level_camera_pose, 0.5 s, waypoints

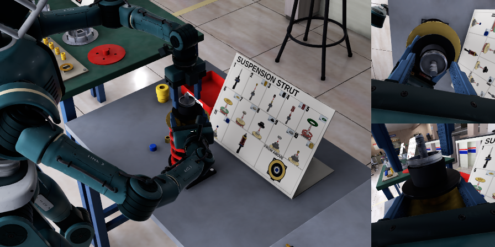R -40 1052 1351, -16 -1 99, 99 0 16, 80. L -41 994 1351, -1 100 1, 84 0 54, 64. Base. Camera 2022, -3 63 78, 100 4 0
R490763588484499599599500516080 L490748588499600501584500554064 B500500500

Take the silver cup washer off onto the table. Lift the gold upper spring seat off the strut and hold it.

hold
